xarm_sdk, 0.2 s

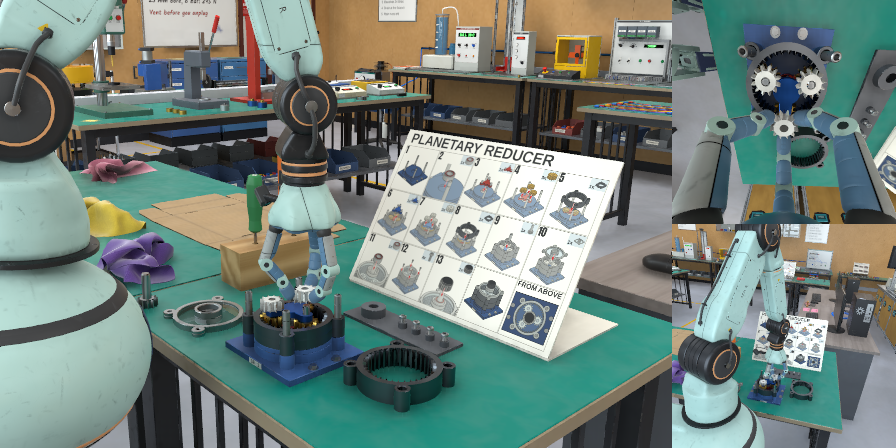R 300 -121 106, 0 0 -100, 89 -47 0, 25, tips 0 -20 145, 18 11 145, -18 10 145. Base. Camera -257 -825 452, 63 73 -27, 75 -66 0
arm.set_servo_cartesian([300.2, -121.2, 106.5, -179.8, 0.0, 62.3])
arm.set_gripper_position(150)
arm.move_thumb(0.0, -20.4, 145.3)
arm.move_index(17.6, 10.7, 145.2)
arm.move_middle(-18.0, 10.1, 145.1)
base.move(0.0, 0.0, 0.0)

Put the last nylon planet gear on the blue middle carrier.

arm.set_servo_cartesian([300.6, -120.9, 103.9, -179.9, 0.1, 62.3])
arm.set_gripper_position(62)
arm.move_thumb(0.0, -1.8, 136.2)
arm.move_index(-5.2, -1.7, 131.2)
arm.move_middle(4.3, -3.8, 131.1)
